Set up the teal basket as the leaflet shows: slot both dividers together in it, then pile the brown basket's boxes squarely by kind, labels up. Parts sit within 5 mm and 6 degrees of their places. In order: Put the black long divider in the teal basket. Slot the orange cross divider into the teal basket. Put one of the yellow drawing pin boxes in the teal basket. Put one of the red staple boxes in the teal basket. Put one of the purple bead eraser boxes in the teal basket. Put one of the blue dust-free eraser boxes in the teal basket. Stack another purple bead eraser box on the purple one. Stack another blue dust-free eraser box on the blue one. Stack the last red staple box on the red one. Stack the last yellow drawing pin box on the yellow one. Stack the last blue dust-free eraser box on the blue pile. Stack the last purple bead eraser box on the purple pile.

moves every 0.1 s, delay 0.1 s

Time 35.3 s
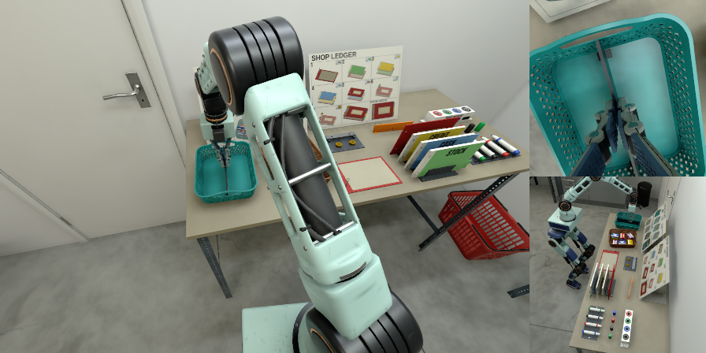C549 R459642392500600499599500517002e491530321

R500505500
R500502499
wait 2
R500502500500500500524
hold
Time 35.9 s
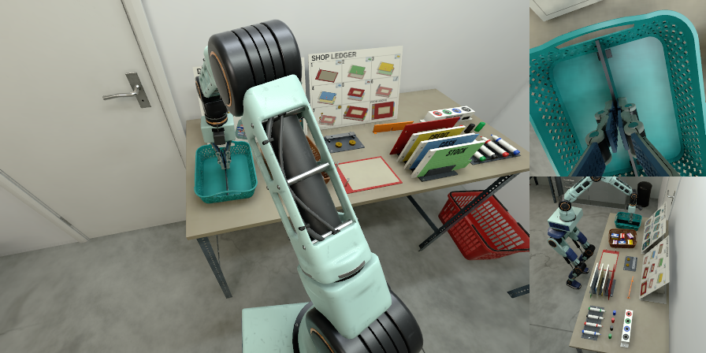C549 R459644392500600500599500517002e491531322

hold
hold
hold
hold
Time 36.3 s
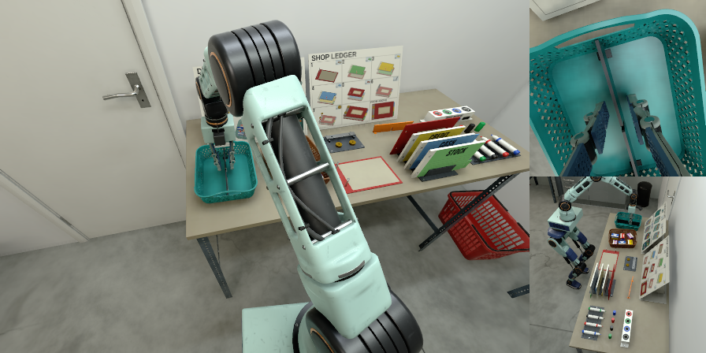C549 R459645392500600500599500517030e491532322

R500493499
R500481499
R505468500500502500500
R514458502500505500500
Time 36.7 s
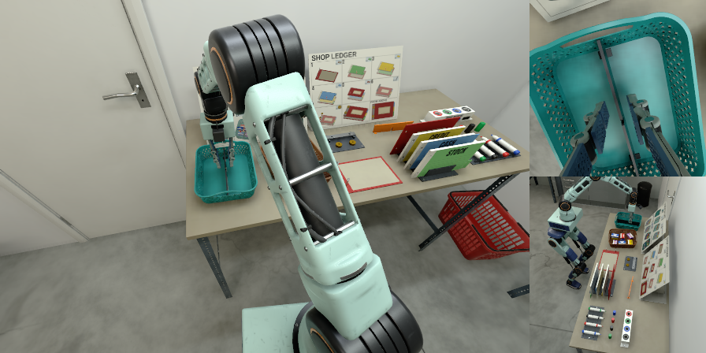C549 R459639392500600500599500517030e492530321

R528463504500510500500
R541478506500515500500
R550492508499519500500
R552499508499519500500e513495500
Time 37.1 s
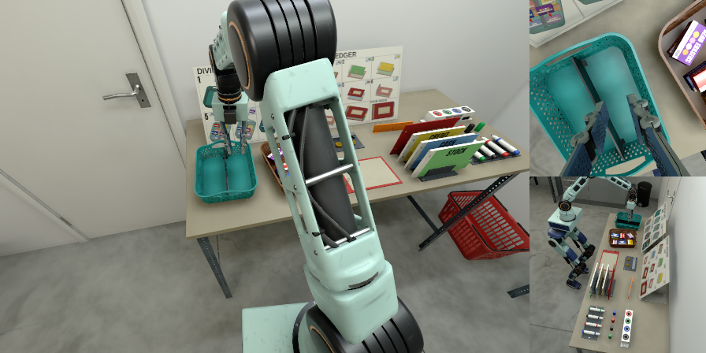C549 R473626394500600500600500499030e498523316

R552501508500519500500
R551502507500519499500
R552501507500520499500
R551501507500519500500
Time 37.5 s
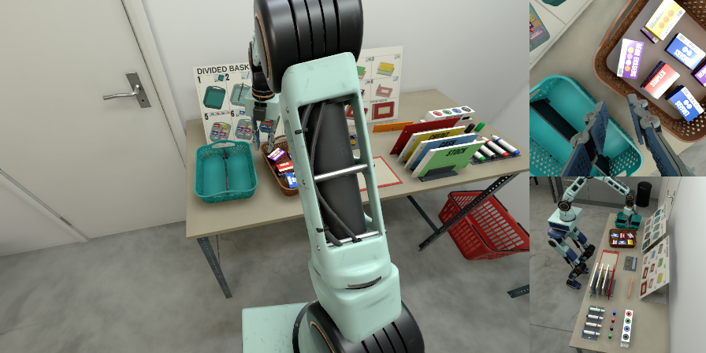C549 R496627397500600500595500470030e504521317

R551501507500519500500
R553501507500519499500
R551501507500519499500
R550501507500519500500
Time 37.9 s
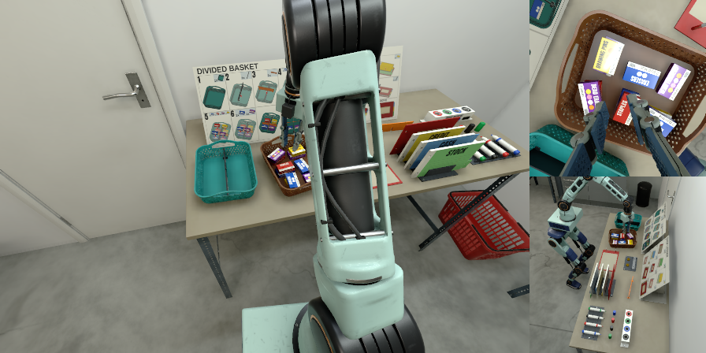C549 R518627400500600500583500444030e511521319

R552501508500519500500
R552501508501519500500
R551501507501519499500
R551501507500519499500
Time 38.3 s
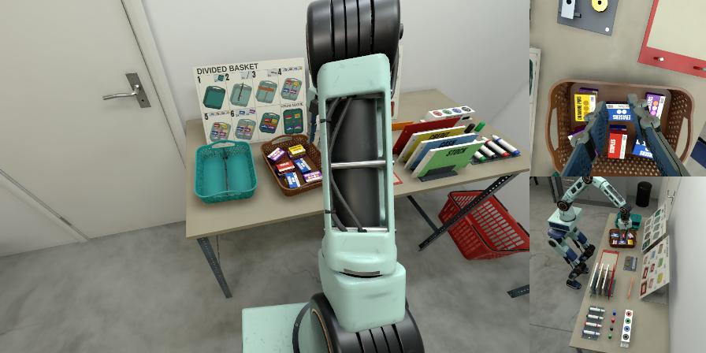C549 R541627403500600500563500422030e518524324

R552501507500519500500
R551501507500519500500
R552501507501519500500
R548501507501518500500
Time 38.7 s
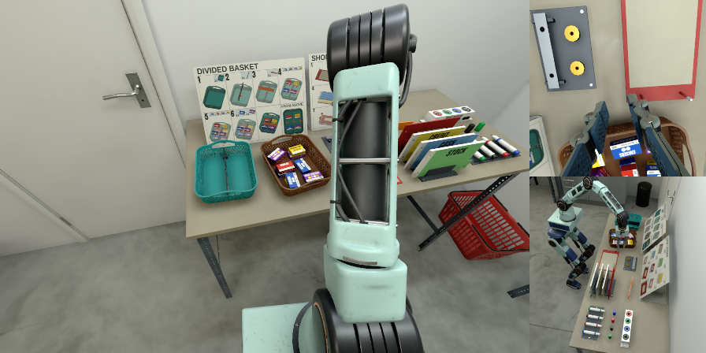C549 R563628407500600500538500407030e527530330

R543501506500516499500
R530501505500511499500
R517500503501507500500
R508499501501503500500
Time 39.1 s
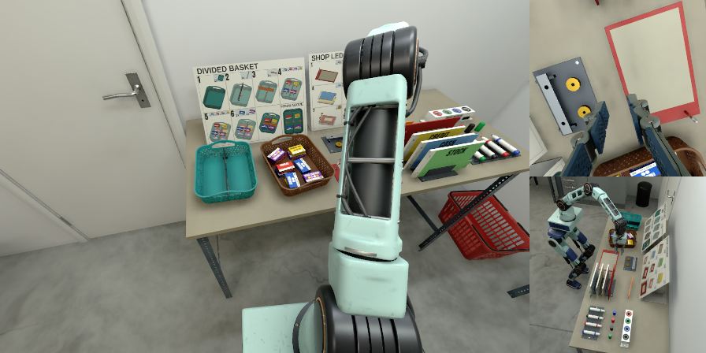C549 R579628409500600500517500402030e536537335

hold
hold
hold
hold
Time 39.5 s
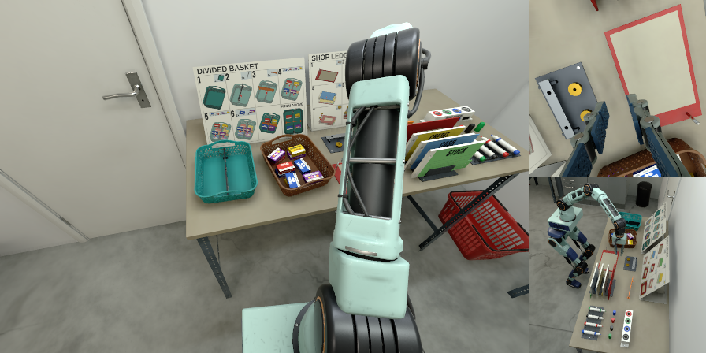C549 R580628409500600500516500401030e537537335

B501499500
B504495500
B508489500
B513484500
B517479500
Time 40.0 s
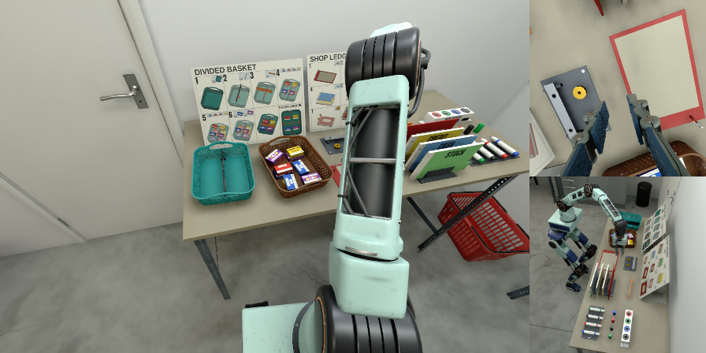C549 R580628409500600501516501401030e536537334

R500501500 B520475500
B523471500
B526468500
B527466500
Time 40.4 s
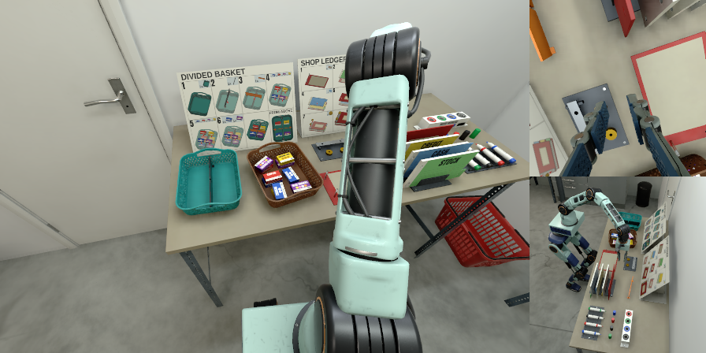C549 R580628409500600501516501401030e535537334

B528464500
B529464500
B528465500
B527466500
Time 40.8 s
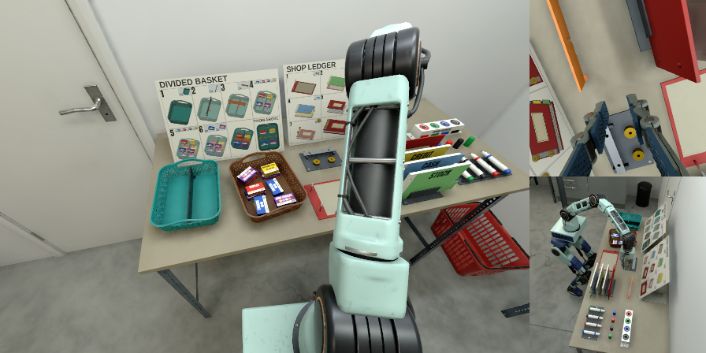C549 R580628409500600500516500401030e535537333

B526467501
B523471501
B520475500
B517479499
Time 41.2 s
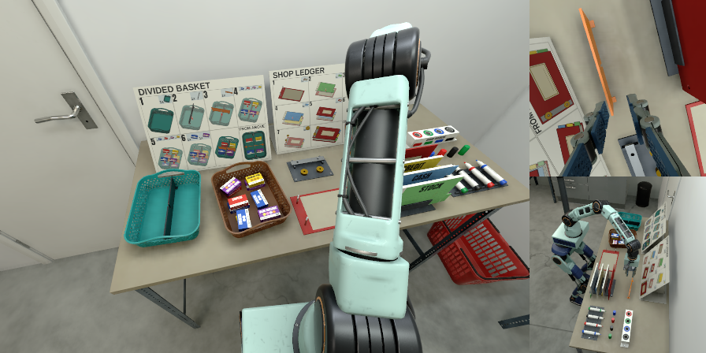C549 R580628409500600500516500401030e535537334

B513483500
B508489500
B504495500
hold
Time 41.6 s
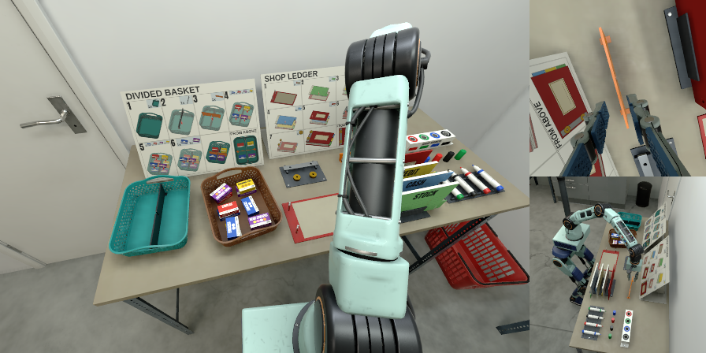C549 R580628409500600500516500401030e536537335

hold
hold
hold
R502502500
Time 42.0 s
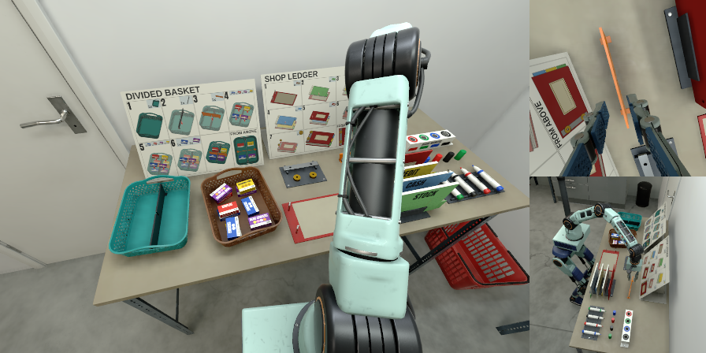C549 R580628409500600500516500401030e537537335

R510510501
R520519503499500500500
R526530504
R525536503
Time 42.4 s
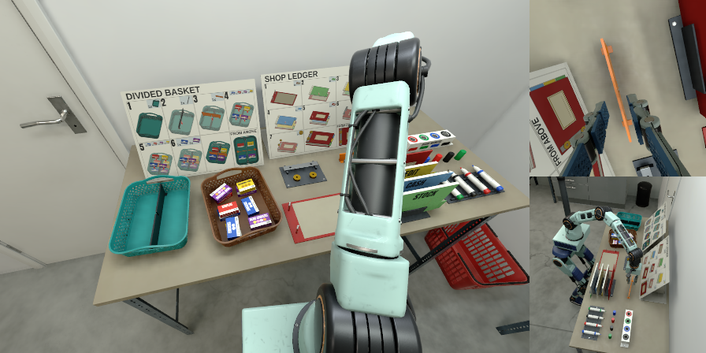C549 R586634410500600499516499401030e540541337

R515530501
R506520500500500500500
R501509501
hold
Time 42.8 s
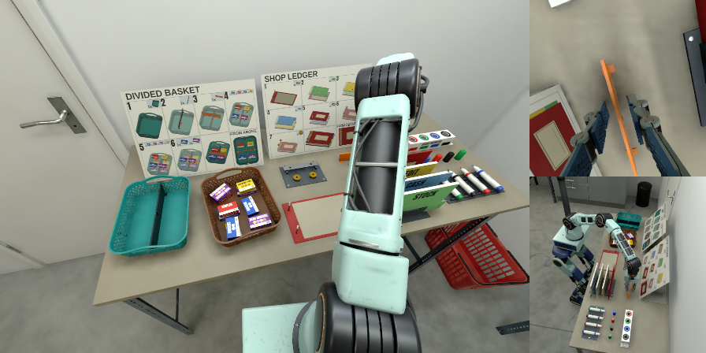C549 R592645410499600499516499401030e545549341

R500500500
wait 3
R500500500500500500470
hold
hold
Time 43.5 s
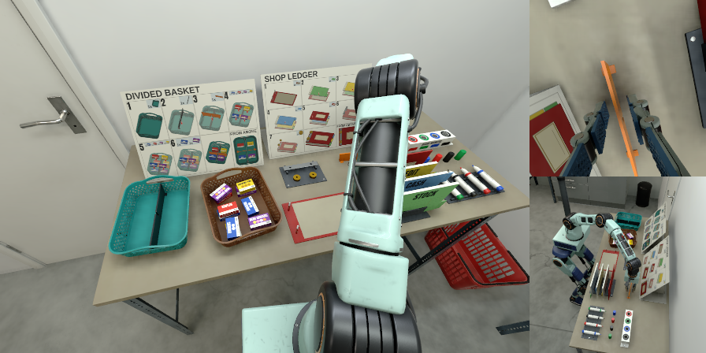C549 R592646410500600499516499401030e545549341

hold
hold
hold
hold
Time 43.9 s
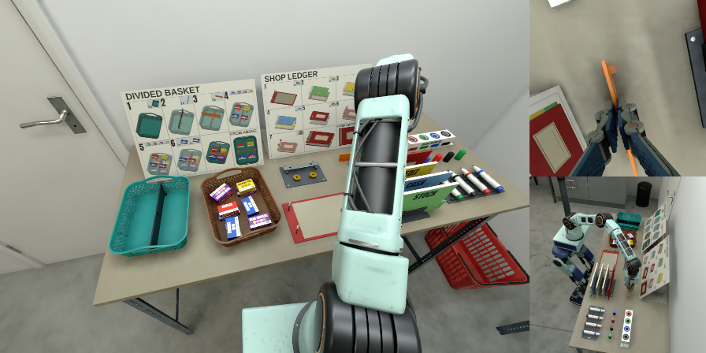C549 R592646410500600499516499401003e545549341

hold
R500493500
R500482500
R500468500
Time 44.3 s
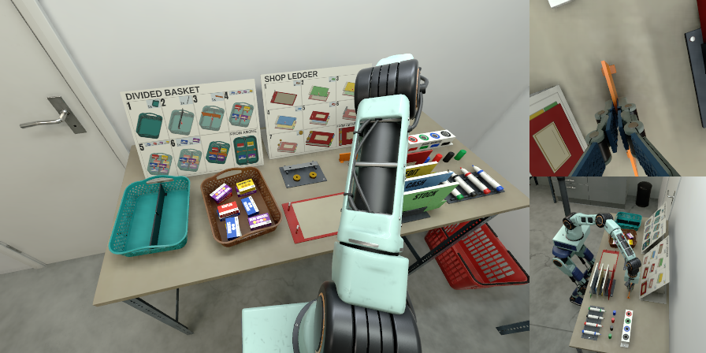C549 R592645410500600499516499401002e545549341

R500457500
R499457499
R499466499
R500480500
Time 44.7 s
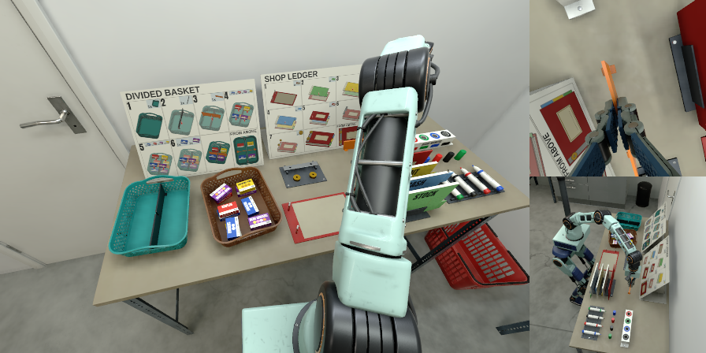C549 R592628410500600500516500401002e545543338

hold
R500499500
hold
hold
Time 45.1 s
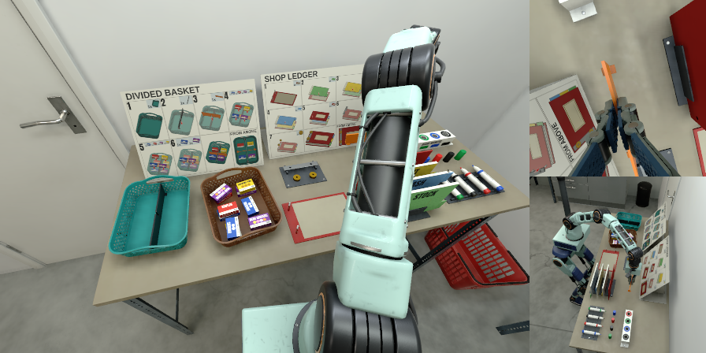C549 R592623410500600499516499401002e545542337

hold
R489500496
R475500490
R459499485
R450500481
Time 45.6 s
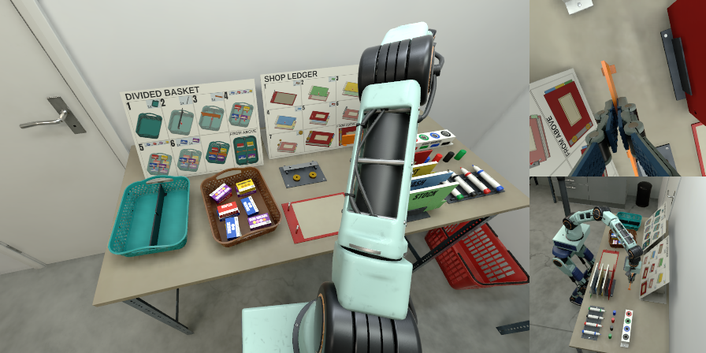C549 R586623408500600499516499401002e541538335

R445500478
R444500478
R443500478
R444500478
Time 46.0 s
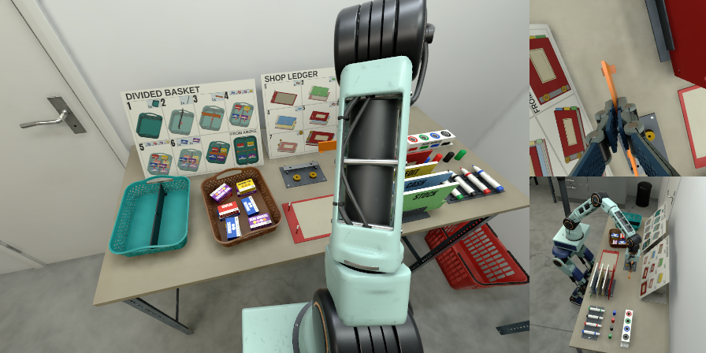C549 R563623399500600500516500401002e526525325

R443500477
R442500477
R443500478e477488477
R443501478
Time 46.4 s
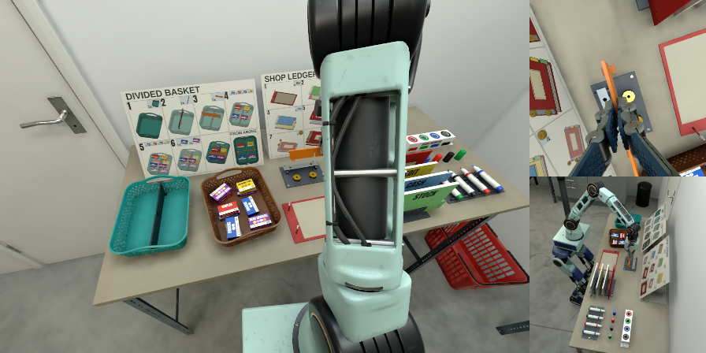C549 R539623389501600500516500401002e515516313

R443501478
R443500478499500501500
R443500478
R443500478
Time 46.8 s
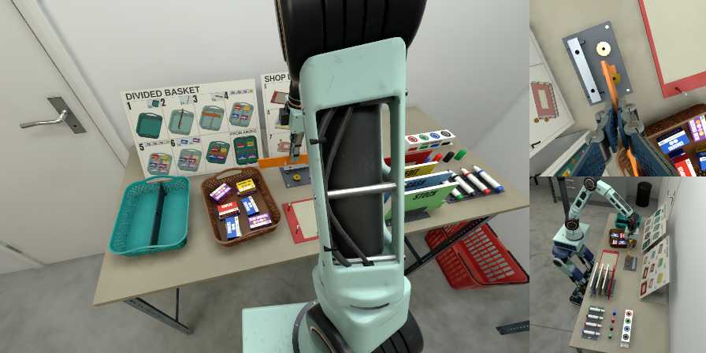C549 R514624380501600499516499401002e507512303

R443500478
R442500478
R442500478
R442500478
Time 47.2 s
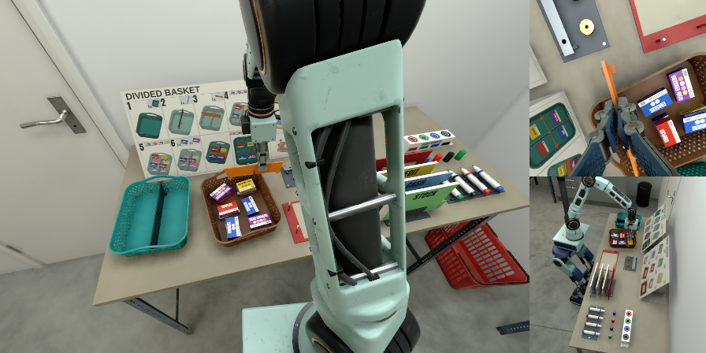C549 R489624370501600499516499401002e502510295

R443501478
R443501477499499500500
R442500477
R443500478
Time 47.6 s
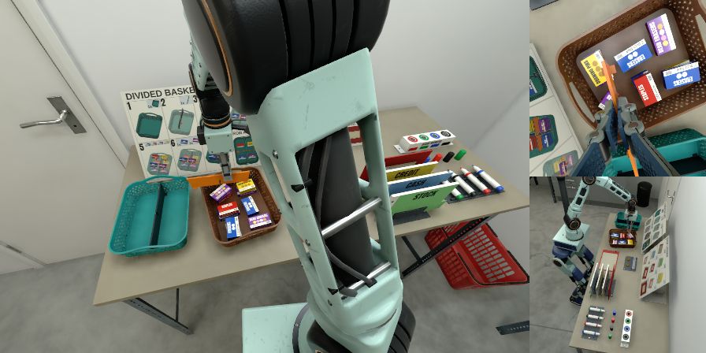C549 R464624360501600499517499401002e495510291

R443500478
R443500478
R444500478
R449500480
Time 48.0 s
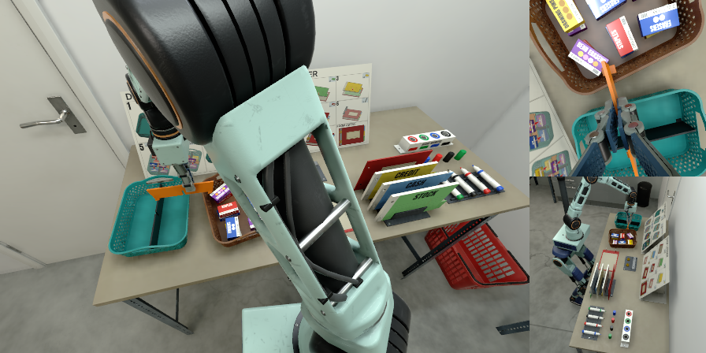C549 R439624350502600499517498401002e485514289

R460500485
R472500489
R486500495
hold
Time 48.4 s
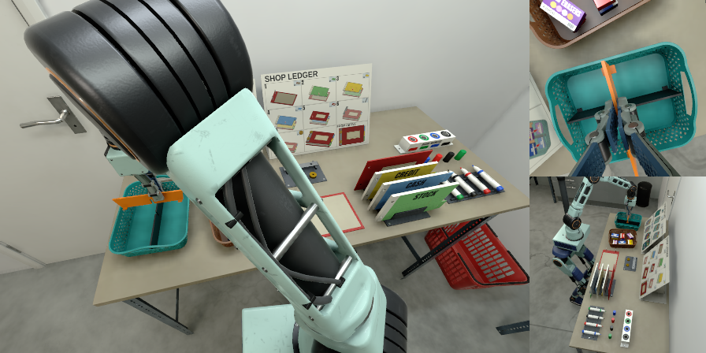C549 R421624343502600499517498401002e477518287

hold
hold
R501513500500500501500
R501526500
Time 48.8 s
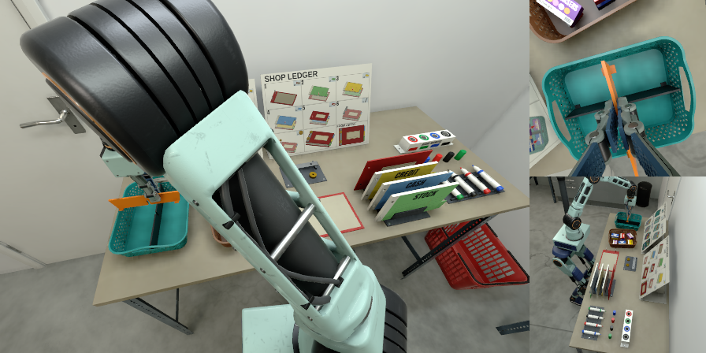C549 R420624343501600499517498401002e477519287

R501528500
R500523499
R500518499
R500515500
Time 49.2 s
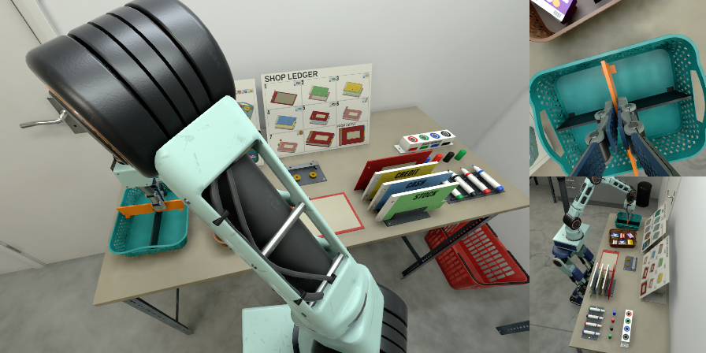C549 R420635343500600498517498401002e474521289

R500515500e493505500
R500515500
R500514500
R500513500
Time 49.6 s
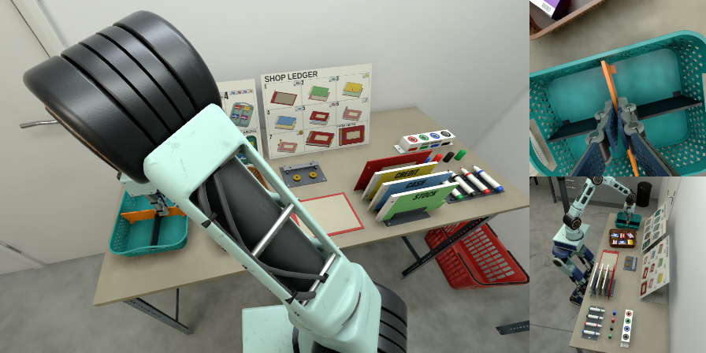C549 R420642343500600498517498401002e471524290

R500508500
hold
hold
R500501500500500500540
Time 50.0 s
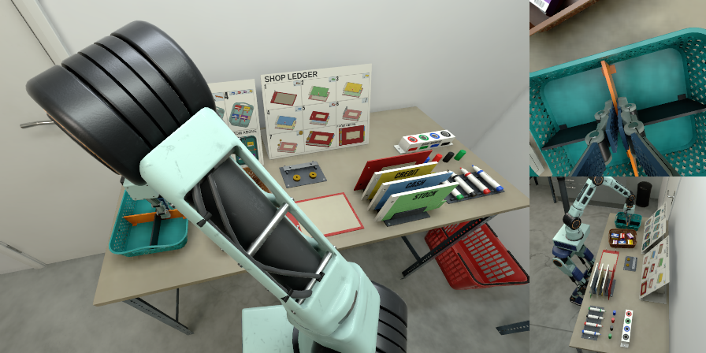C549 R420645343500600499517499401002e470525291

R500501500500500500540
R500501500500500500540
R500500500500500500530
hold
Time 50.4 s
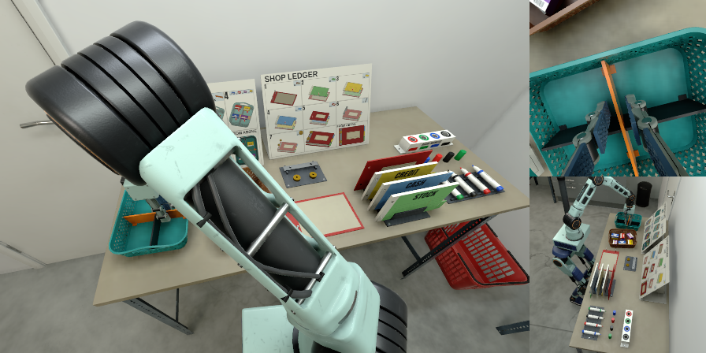C549 R420645343500600499517499401032e470525291

hold
R500492500
R500479500
R506466502500499500500
